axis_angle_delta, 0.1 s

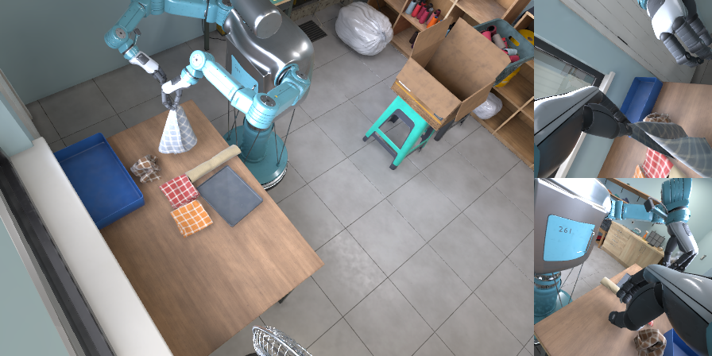R 476 -147 286, -28 10 -96, -24 96 17, 28, tips 15 25 124, 22 69 126, 4 68 126. L 522 47 344, 15 17 -97, -92 39 -8, 0, tips 13 -42 125, 17 -53 126, 4 -49 124. Base. Camera 933 908 1505, -39 -31 -87, -78 61 13

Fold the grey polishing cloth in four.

right position: 0.0 -0.6 -0.1; rotation: 0.04 0.36 -0.93 7.0; gripper: 2.8; thumb: 0.0 0.1 0.0; index: 0.0 0.0 0.0; middle: 0.0 0.0 0.0
left position: -0.1 -0.5 0.5; rotation: 0.82 0.02 -0.58 4.3; thumb: 0.4 -2.4 -1.0; index: 0.2 1.6 -0.6; middle: 0.1 0.5 -0.3
base: 0.0 0.0 0.0
